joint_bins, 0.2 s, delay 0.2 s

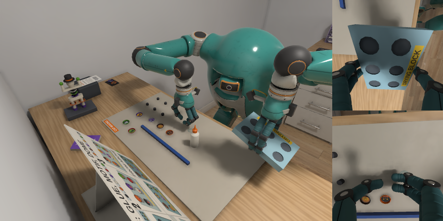R joints 111 41 -67 107 93 -97 0, 426 -5 35, -2 -1 -100, -1 100 -1, 15, tips 0 -17 129, 12 15 130, -12 15 131. L joints 120 100 -72 123 -67 97 -127, 397 308 139, -1 0 -100, -100 -1 1, 106, tips 0 62 146, 12 -61 147, -12 -60 147. Torso joints 381. Base. Camera 880 442 557, -51 -63 -59, -75 66 -5

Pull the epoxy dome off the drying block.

129 124 127 124 127 129 128 31 128 128 128 128 128 128 128 128 128 128 128 128 128 128 128 128 184 128 128 128 128 128 128 128 128 128 128 128 128 128
